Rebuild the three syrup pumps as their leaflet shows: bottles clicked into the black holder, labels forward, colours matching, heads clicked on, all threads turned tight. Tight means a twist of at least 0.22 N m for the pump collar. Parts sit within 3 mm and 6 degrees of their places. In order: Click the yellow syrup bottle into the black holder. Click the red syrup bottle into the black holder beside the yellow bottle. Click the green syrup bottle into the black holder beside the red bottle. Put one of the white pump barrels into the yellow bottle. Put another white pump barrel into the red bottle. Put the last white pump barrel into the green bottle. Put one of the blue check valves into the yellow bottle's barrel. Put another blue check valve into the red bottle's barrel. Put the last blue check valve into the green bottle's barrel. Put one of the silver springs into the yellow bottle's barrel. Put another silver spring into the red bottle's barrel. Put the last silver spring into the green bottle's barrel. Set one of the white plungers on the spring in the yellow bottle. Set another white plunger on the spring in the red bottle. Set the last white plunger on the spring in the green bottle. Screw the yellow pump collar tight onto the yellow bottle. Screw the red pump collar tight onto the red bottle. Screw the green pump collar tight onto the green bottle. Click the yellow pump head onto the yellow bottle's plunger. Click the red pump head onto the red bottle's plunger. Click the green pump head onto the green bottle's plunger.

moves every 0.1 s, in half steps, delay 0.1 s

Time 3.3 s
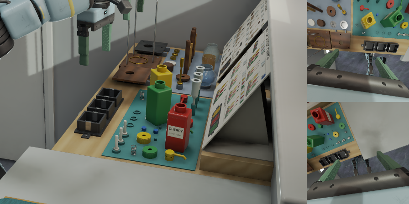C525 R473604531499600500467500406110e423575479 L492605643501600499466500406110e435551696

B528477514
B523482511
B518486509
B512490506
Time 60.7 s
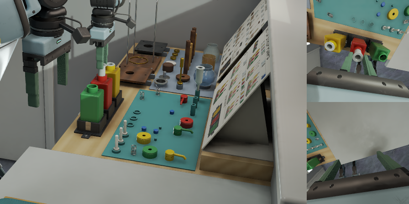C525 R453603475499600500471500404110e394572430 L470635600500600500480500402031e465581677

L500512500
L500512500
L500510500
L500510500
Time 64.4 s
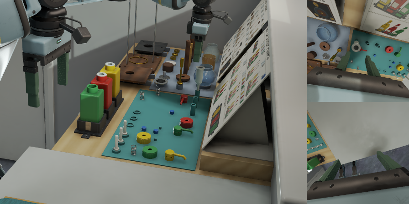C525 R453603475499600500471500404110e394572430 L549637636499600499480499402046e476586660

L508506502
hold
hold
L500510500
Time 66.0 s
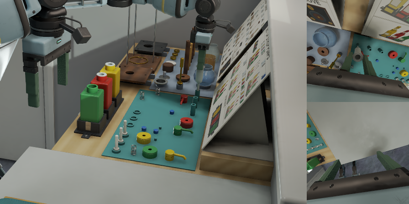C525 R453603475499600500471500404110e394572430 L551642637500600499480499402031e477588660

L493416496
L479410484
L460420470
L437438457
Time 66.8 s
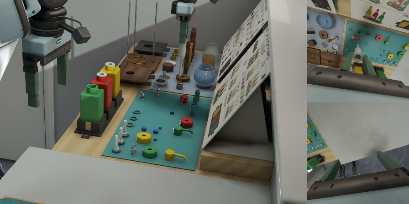C525 R453603475499600500471500404110e394572430 L527616620501600500480500402031e469576670

L401470431
L401472431
L401470431
L402470430e502474485
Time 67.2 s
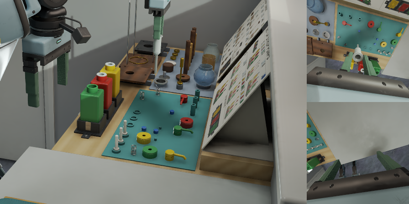C525 R453603475499600500471500404110e394572430 L509610607501600500480500402031e467573671

L402470430e504468477
L402470430e507466467
L402470430e509464461
L402470430e508458454
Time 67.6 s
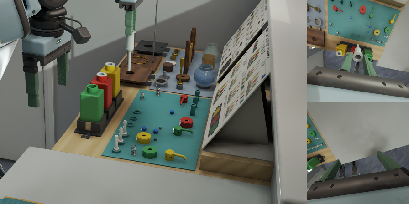C525 R453604475499600500471500404110e394572430 L488603593501600500480500402031e468567667

L405474432
L417496440
L433522452
L458560469499500502500
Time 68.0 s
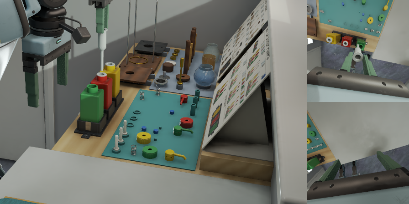C525 R453603475499600500471500404110e394572430 L469601579501600500480500402031e470559657

L479590484e517526487
L492602493
L497596498
L498572499
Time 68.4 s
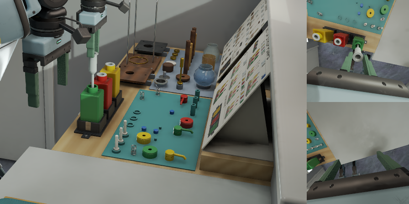C525 R453603475499600500471500404110e394572430 L465619576500600500480500402031e474563653

L500548500
L500522500
hold
L500500500
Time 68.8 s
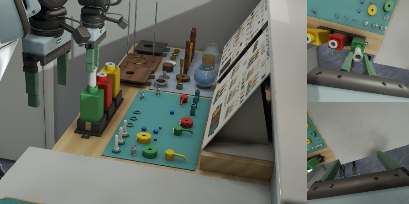C525 R453603475499600500471500404110e394572430 L465628576501600500480500402031e476569652

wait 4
L500502500
L500506500
L500510500
L500510500
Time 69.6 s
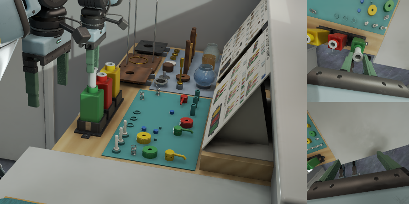C525 R453603475499600500471500404110e394572430 L465629576501600500480500402031e476570652

L500510500
L500510500
L500512500
L500512500
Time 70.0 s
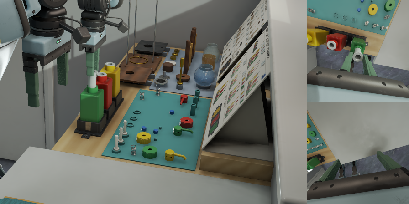C525 R453603475499600500471500404110e394572430 L465631576501600500480500402031e476571652

L499512502
L499512502
L500512500e500498500
L501510498
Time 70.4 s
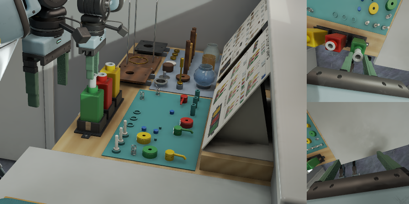C525 R453603475499600500471500404110e394572430 L465634576500600500480500402031e477572652

L500510500
L500512500
L500512500
L500510500
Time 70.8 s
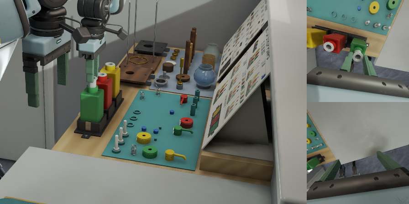C525 R453603475499600500471500404110e394572430 L465637576501600500480500402031e477573652

L500510500
L500510500
L500512500
L500512500
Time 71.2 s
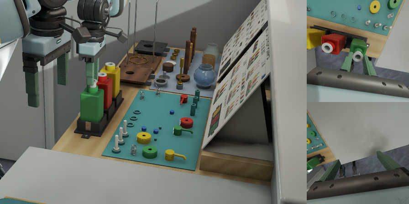C525 R453603475499600500471500404110e394572430 L465639576501600500480500402031e477574652

L500512500
L500512500
L500508500
hold
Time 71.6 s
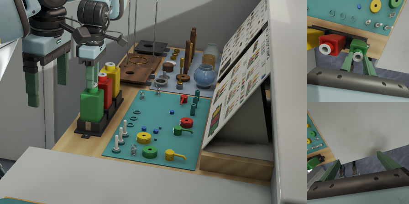C525 R453603475499600500471500404110e394572430 L465642576501600500480500402031e478575651

hold
L500500500500500500511
hold
hold
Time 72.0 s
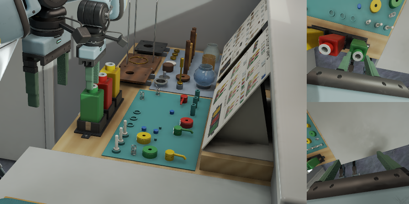C525 R453603475499600500471500404110e394572430 L465642576501600500480500402042e478575651

hold
L500498500
L500488500
L504474500500500500496
L519468499
L538472499500500500493
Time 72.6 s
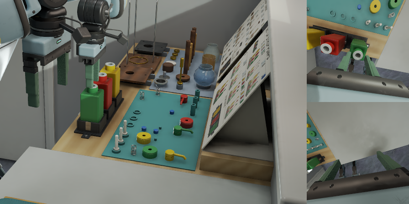C525 R453603475499600500471500404110e394572430 L466638576501600500480500402038e477574652

L560500500
L577532498e504518505
L583558500
L584572498
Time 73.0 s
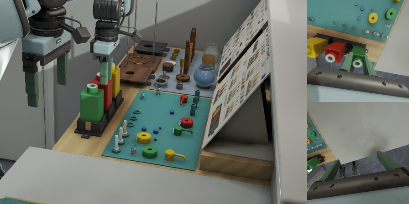C525 R453603475499600500471500404110e394572430 L477639576500600500480500402031e477576653

L583580500
L581580500
L572576500e510536483
L561572498e509534480
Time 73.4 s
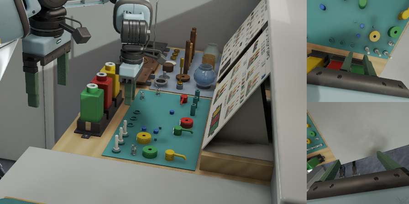C525 R453603475499600500471500404110e394572430 L495655576500600500480500402031e480585650

L540554498e506528485
L522534499e503516490
L509516501
L503506499
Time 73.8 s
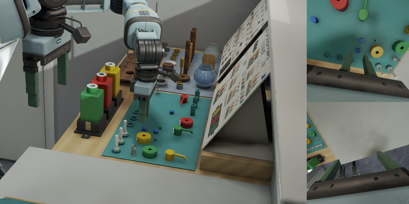C525 R453603475499600500471500404110e394572430 L505667576500600500480500402031e482591647

hold
hold
L500510500
L500522500
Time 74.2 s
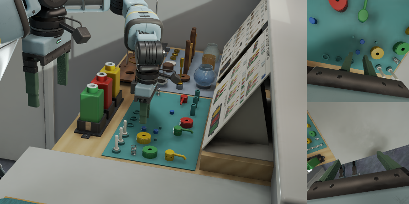C525 R453603475499600500471500404110e394572430 L505668576501600500480500402031e482591646

L500528500
L500528500
L500524500
L500518500
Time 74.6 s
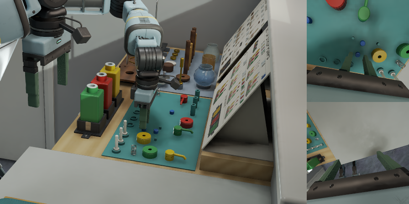C525 R453603475499600500471500404110e394572430 L505673576500600500480500402031e482594646

hold
hold
L500500500500500500476
hold
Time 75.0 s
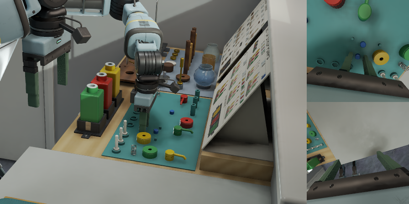C525 R453603475499600500471500404110e394572430 L505675576501600500480500402031e482595645

hold
hold
L500498500
L499486502
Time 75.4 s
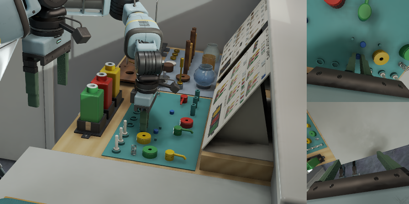C525 R453603475499600500471500404110e394572430 L505675576501600500480500402014e482595645

L497470505
L488452516
L479438532e487462539
L466432552
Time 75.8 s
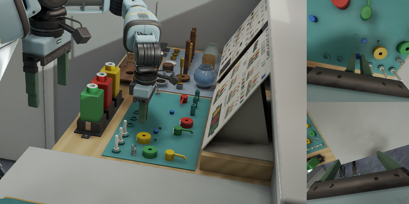C525 R453603475499600500471500404110e394572430 L503666580501600500480500402014e480590651

L455434566
L450438575
L450440579
L447440580
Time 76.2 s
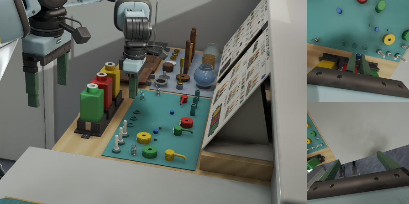C525 R453603475499600500471500404110e394572430 L493652595501600500480500402014e471584669

L447440580
Re502500501 L446442582e431490580
L446450582e427500575
L453464574e429512568
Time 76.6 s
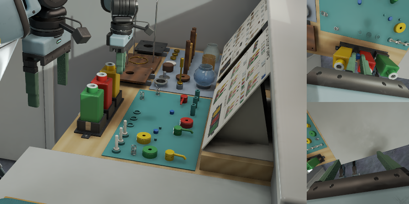C525 R453603475499600500471500404110e394572430 L481639613501600500480500402014e456583686

L460482562e437516554
L472498544
L485506526
L494506510
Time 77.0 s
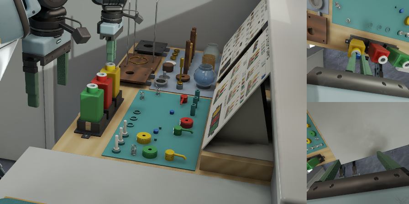C525 R453603475499600500471500404110e394572430 L475637622501600500480500402014e447586694

hold
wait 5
L500502500
L500506500
L500508500
